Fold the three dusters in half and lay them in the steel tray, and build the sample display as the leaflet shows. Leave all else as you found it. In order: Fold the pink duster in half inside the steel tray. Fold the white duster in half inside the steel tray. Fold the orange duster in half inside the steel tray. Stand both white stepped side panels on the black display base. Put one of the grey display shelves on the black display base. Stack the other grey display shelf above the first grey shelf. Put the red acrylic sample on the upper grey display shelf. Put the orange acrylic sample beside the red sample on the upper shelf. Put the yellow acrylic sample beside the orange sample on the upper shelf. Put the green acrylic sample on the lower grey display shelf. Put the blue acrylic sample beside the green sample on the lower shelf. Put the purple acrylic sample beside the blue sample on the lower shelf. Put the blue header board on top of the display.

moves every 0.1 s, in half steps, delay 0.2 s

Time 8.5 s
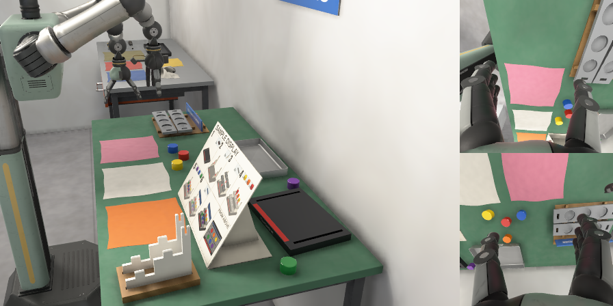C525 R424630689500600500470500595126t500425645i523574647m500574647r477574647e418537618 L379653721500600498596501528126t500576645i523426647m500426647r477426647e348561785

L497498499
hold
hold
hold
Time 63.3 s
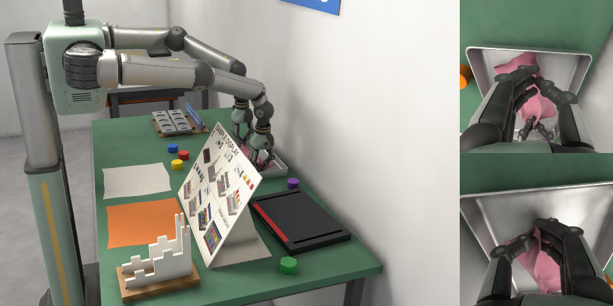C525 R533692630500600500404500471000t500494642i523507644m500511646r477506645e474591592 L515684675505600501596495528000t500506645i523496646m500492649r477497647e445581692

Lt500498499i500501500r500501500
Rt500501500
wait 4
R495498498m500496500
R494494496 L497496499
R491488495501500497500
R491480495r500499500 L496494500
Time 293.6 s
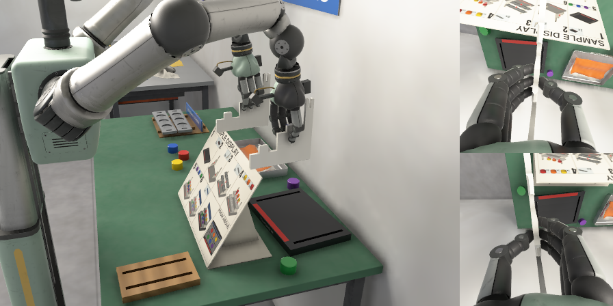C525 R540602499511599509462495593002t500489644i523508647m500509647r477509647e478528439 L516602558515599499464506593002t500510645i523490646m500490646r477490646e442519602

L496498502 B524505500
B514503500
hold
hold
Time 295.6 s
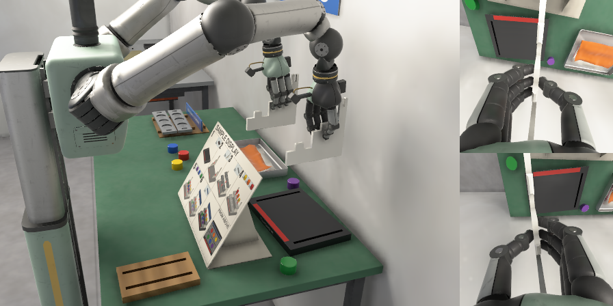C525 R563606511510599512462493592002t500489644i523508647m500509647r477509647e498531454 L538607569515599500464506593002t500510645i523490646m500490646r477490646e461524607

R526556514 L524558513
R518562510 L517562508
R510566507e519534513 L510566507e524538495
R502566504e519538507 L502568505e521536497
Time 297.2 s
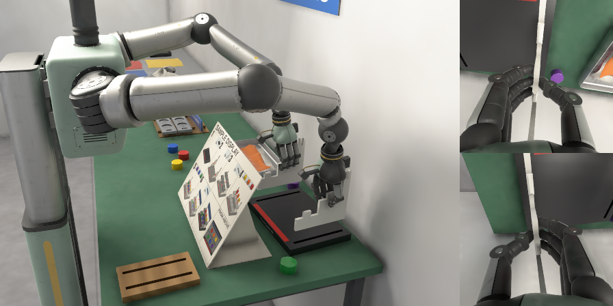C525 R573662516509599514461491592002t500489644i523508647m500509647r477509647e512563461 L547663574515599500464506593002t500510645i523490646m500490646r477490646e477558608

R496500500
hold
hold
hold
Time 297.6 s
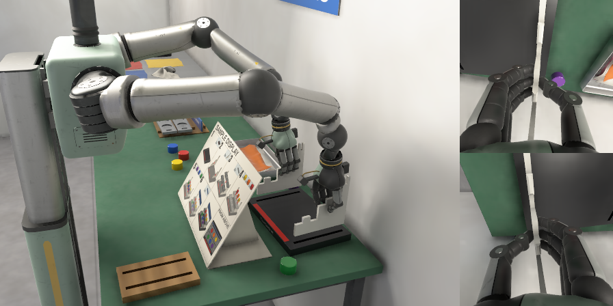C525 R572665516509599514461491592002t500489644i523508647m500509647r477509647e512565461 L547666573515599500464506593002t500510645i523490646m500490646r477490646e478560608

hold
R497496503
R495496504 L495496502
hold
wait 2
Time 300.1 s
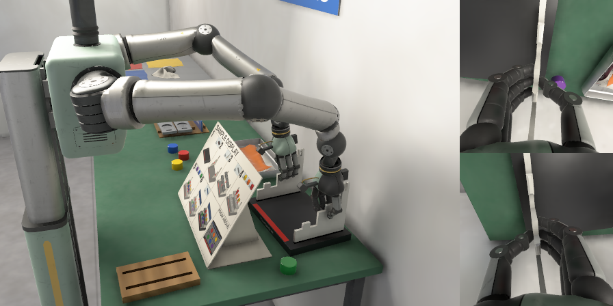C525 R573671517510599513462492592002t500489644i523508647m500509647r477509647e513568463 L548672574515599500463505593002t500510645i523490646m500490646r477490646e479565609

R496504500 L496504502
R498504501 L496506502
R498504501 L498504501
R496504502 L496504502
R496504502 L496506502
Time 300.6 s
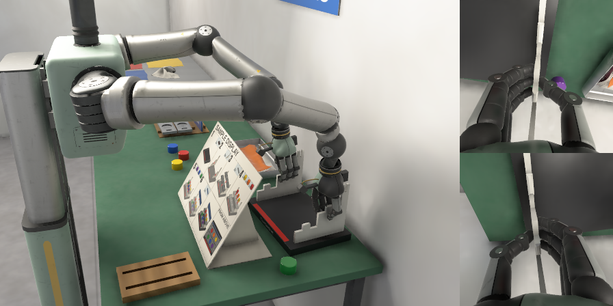C525 R573672517510599513462492592002t500489644i523508647m500509647r477509647e513569463 L547673574515599500463505593002t500510645i523490646m500490646r477490646e479566608

R498502501 L499506503
hold
Ri500486493
hold
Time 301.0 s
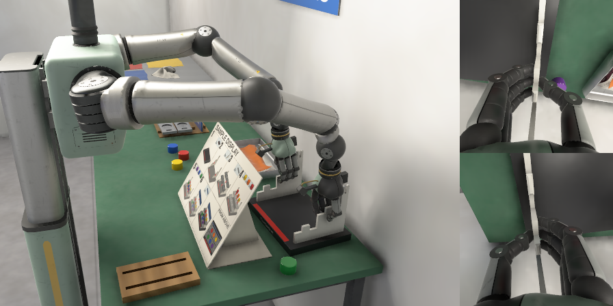C525 R573673516510599513462492592002t500489644i523508647m500509647r477509647e513570464 L547673574515599500463505593002t500510645i523490646m500490646r477491646e479567608

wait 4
L499504503500502500500
hold
hold
Lt500482492i500514494m500513494r500511496
hold
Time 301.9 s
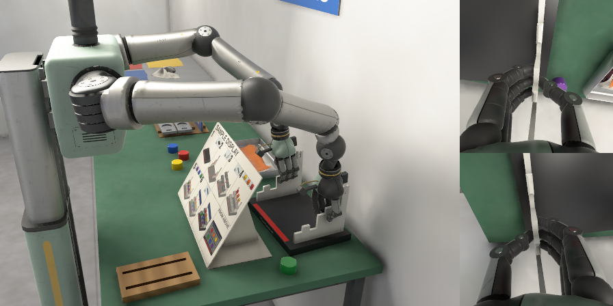C525 R573673516510599513462492592002t500489645i523508646m500509647r477509647e513570464 L547673573515599500464505593002t500510645i523490646m500490646r477491645e479567608

hold
L501500502499500503500
hold
L499498503497500503500
R496498502 L498498505
L497496503497502503500
hold
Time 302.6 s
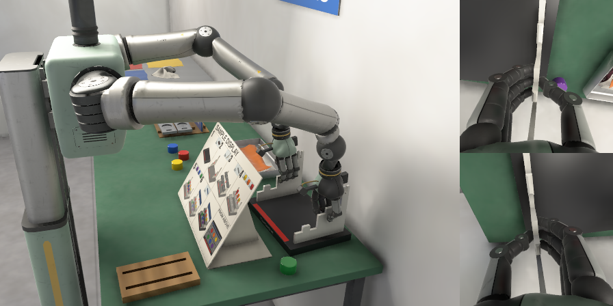C525 R573673516510599513462492592002t500489645i523508646m500509647r477509647e513570464 L547673573513599500464505593002t500510645i523490646m500490646r477491646e479567608

L496496502
hold
hold
hold
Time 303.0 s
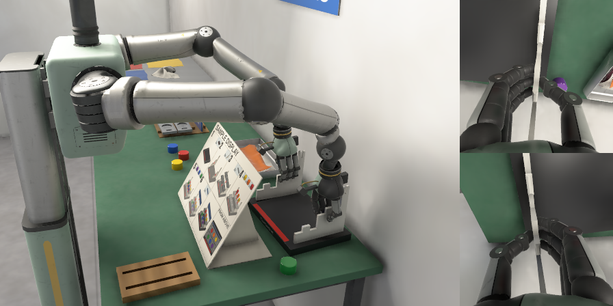C525 R573674517510599513462492592002t500489645i523508646m500509647r477509647e513570464 L548673574512599499465505593002t500511645i523491646m500491646r477491646e479567608

hold
L498498501498498501500
hold
L498498501500498500500
hold
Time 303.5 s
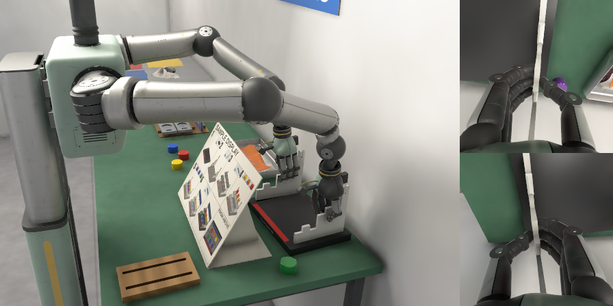C525 R573673517510599513462492592002t500489645i523508646m500509647r477509647e513570464 L548673574512599498464506593002t500511645i523491646m500491646r477491646e479567608

hold
hold
L499498503499500498500
L496498502500500496500
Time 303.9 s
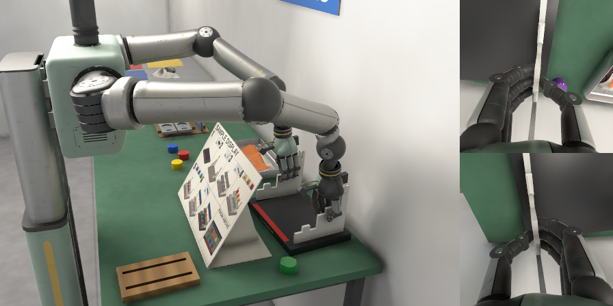C525 R573673517510599513462492592002t500489645i523508646m500509647r477509647e513570464 L548673574511599499463506593002t500511645i523491646m500491646r477491646e479567607

L494500501502500495500
L494500501
L496500500501500497500
L496500500
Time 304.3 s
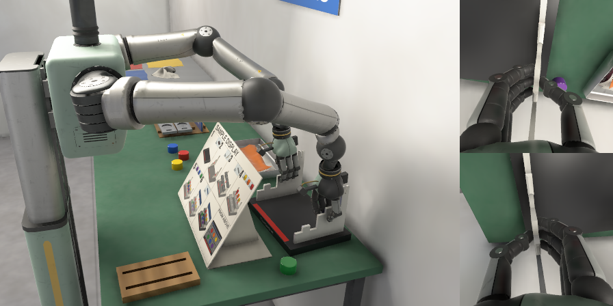C525 R573673517510599513462492592002t500489645i523508646m500509647r477509647e513570464 L548673574514599499463506593002t500511645i523491646m500491646r477491646e479567608

hold
L496498500499500498500
hold
hold
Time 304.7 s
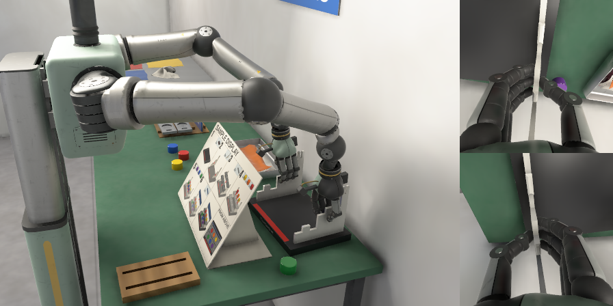C525 R573673517510599513462492592002t500489645i523508646m500509647r477509647e513570464 L548673574515599500463506593002t500511645i523491646m500491646r477491646e479567609

R496498502 L496500502
R498502501 L496502502
R498504501 L496504502
R496504502 L498504501
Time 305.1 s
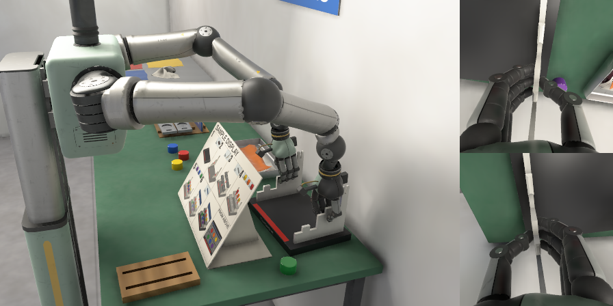C525 R573674517510599513462492592002t500489645i523508646m500509647r477509647e513570464 L547674574515599500463506593002t500511645i523491646m500491646r477491646e479567609

R496502502 L498504501
R496502502 L496504502
R496502502 L496504502
R496502502 L496502502
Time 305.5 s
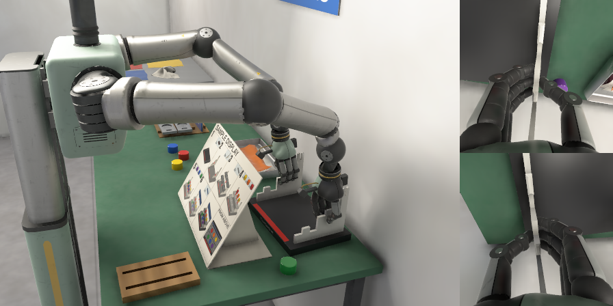C525 R573675517510599513462492592002t500489645i523508646m500509647r477509647e513571464 L548675574515599500463506593002t500511645i523491646m500491646r477491646e479568609

Rt500519491i500487494m500486493r500487494 L496500502
Lt500481491i500512494m500512495r500512495
R497500499
hold
L498498501
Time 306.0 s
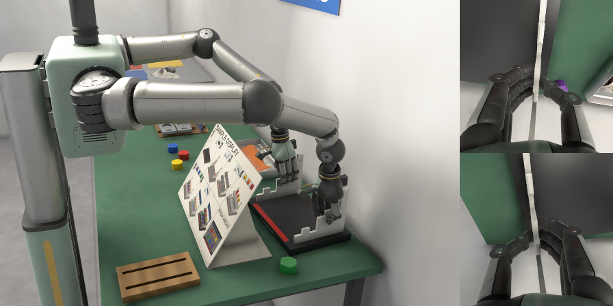C525 R573676517510599513462492592002t500489645i523508646m500508646r477509646e513571464 L547676574515599500463506593002t500511645i523491646m500491646r477491646e479569609

L498500501
R496504502
L496502502
R498506501 L496504502
R497508499 L498506501
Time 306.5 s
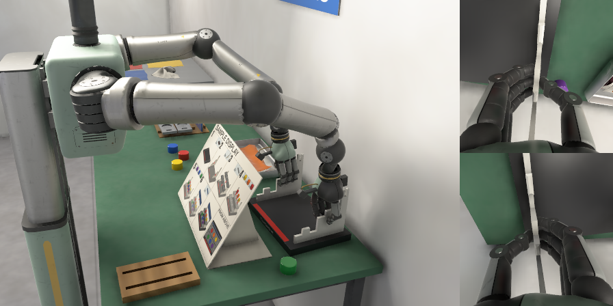C525 R573676517510599513462492592002t500489645i523508646m500508646r477509646e513571464 L547676574515599500463506593002t500511645i523491646m500491646r477491646e479569609

R497510499 L498508501
hold
hold
R496512502 L496510502
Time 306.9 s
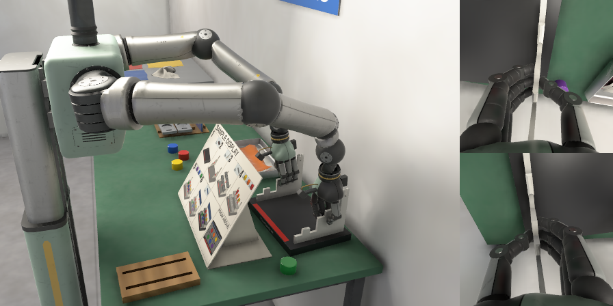C525 R573676517510599513462492592002t500489645i523508646m500508646r477509646e513572465 L547676574516599500463506593002t500511645i523491646m500491646r477491646e479569608

R496514502 L496512502
L496514502
R497516499 L496516502
Re501518506
L496516502
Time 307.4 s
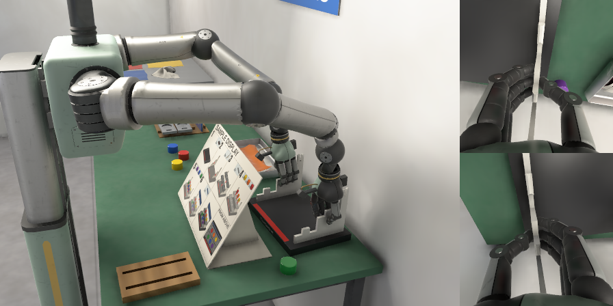C525 R573676517510599513462492592002t500489645i523508646m500508646r477509646e513572465 L547676574516599500463506593002t500510645i523491646m500491646r477491646e479570608

hold
hold
R497512499 L496514502
R497510499 L496510502
R498506501 L496506502
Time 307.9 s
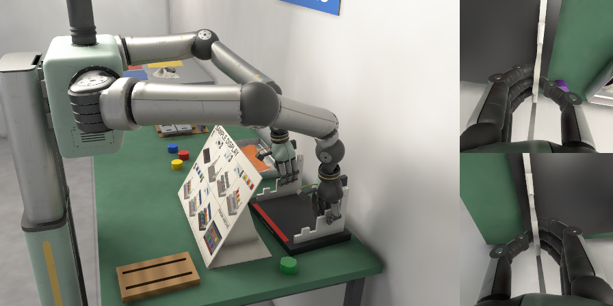C525 R573676517510599513462492592002t500489645i523508646m500508646r477509646e513573465 L547677574516599500463506593002t500510645i523491646m500491646r477491646e479570608

R496502502 L496504502
R496500502 L496500502
R497496499 L496498502
R497492499 L496494502
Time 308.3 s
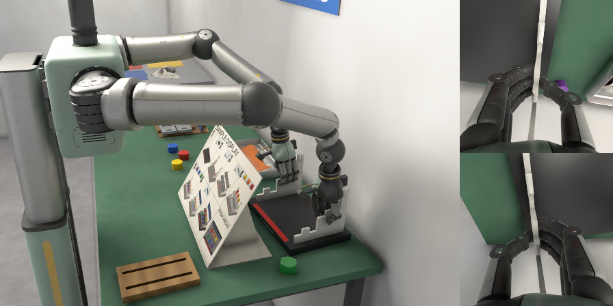C525 R573676517510599513462492592002t500489645i523508646m500508646r477509646e513572464 L547676574516599500463506593002t500510645i523491646m500491646r477491646e479570608

R496490502 L496492502
R496490502500500500500 L496492502
Rt500520490m500487494
hold
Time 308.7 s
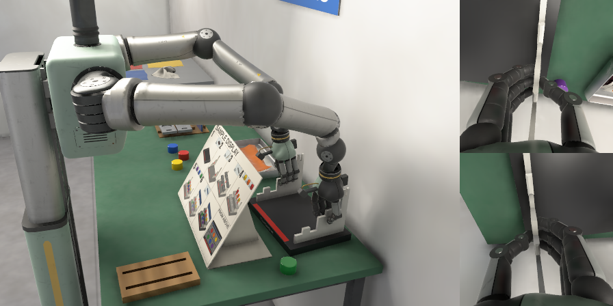C525 R573675517509599513462492592002t500488645i523508646m500508646r477509646e513572464 L548676574515599500463506593002t500511645i523491646m500491646r477491646e479569609

hold
R496500502 L498500501
R496502502 L498502501
R496504502 L496504500
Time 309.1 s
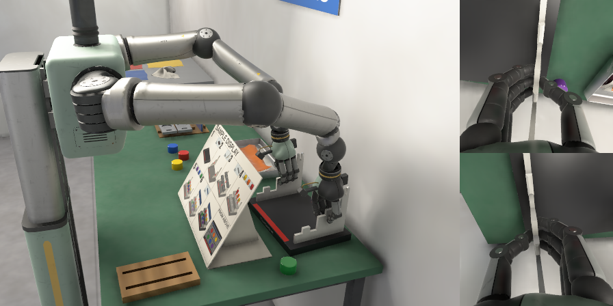C525 R573675517509599513462492592002t500488645i523508646m500508646r477509646e513571464 L547675574515599500463506593002t500511645i523491646m500491646r477491646e479568609

R498504501 L496504500
R498502501 L496504500
R496504502 L498506501
hold
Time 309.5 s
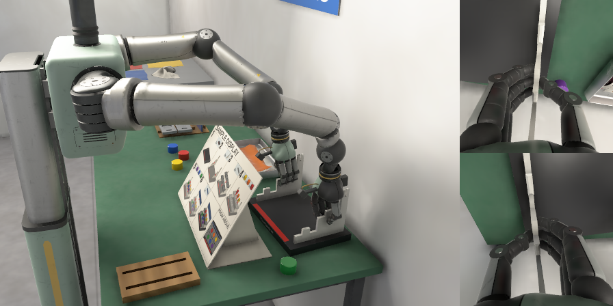C525 R573676517509599513462492592002t500488645i523508646m500508646r477509646e513572464 L547676574516599500463506593002t500511645i523491646m500491646r477491646e479569609

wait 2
Rt500510495i500494497m500494497r500494497 Lt500490496i500506498m500506498r500506497
Rt500499500i500499500m500499500r500499500 L496504502t500501500i500501500m500501500r500501500
R497502499i500501500m500501500r500501500 Li500499500m500499500r500499500
R497500499 L496502502
Rt500499500i500501500m500501500r500501500 Lt500500499i500499500m500499500r500499500
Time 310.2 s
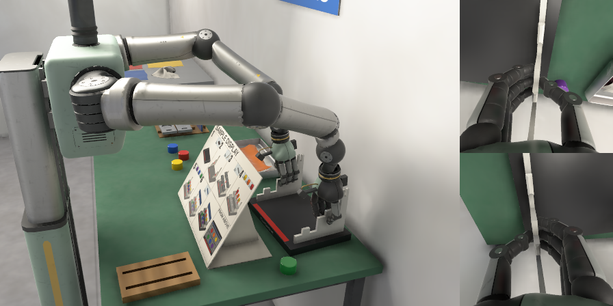C525 R573676517510599513462492592003t500488645i523509646m500509646r477509646e513572464 L548676573516599500463506593003t500511645i523490646m500490646r477490646e479570609

R496500502i500501500m500501500r500501500 Lt500501500i500499500m500499500r500499500
Rt500495500i500505500m500505500r500506500 Lt500505500i500495500m500495500r500495500
Rt500491500i500510500m500509500r500509500 Lt500510500i500490500m500490500r500491500
Rt500489500i500512500m500511500r500511500 Lt500512500i500489500m500489500r500490500
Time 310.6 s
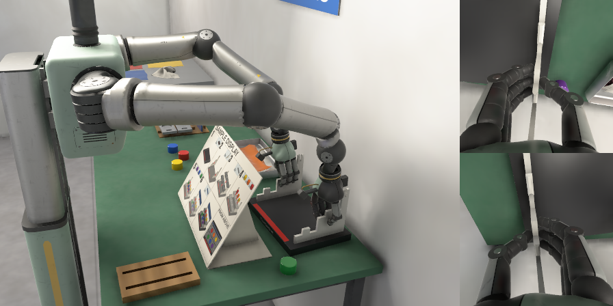C525 R573676517509599513462492592007t500486645i523510647m500510647r477511647e513572464 L548677574515599500463506593006t500513645i523489646m500489646r477489647e479570609

Rt500493500i500509500 Lt500508499m500493500
Lt500504500i500497500
R496496502
R496492500m500501500 L496492502t500504500i500497500m500496500r500496500
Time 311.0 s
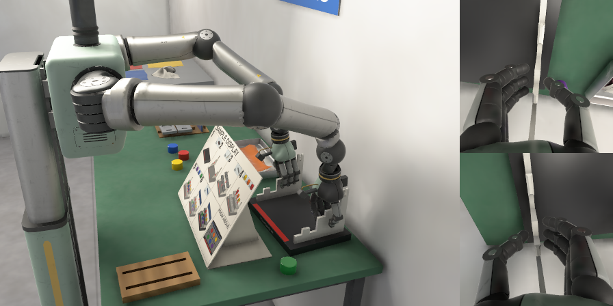C525 R573676517509599513462492592025t500477645i523521647m500520646r477521647e513572464 L547677574515599500463506593026t500523645i523478646m500479646r477480647e479570609

R496484500 L496486502t500507500i500493500m500493500r500492500
R496474500 L496476500t500510500i500490500m500490500r500490500
R496466500 L494466501t500512500i500488500m500488500r500488500
R494458501 L492456502t500512500i500488500m500488500r500488500e498474496
